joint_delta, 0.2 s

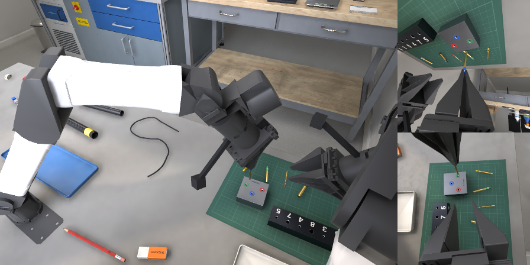R joints -9 39 74 85 53 60, 430 -223 950, -16 63 -76, 97 26 1, 30. L joints 53 40 60 45 98 19, 398 -131 946, 46 -36 -81, 54 84 -7, 2. Camera 54 -234 1404, 58 41 -71, 54 -84 -4

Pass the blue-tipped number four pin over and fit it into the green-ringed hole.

R500500500500500500499 L505530447550504468498
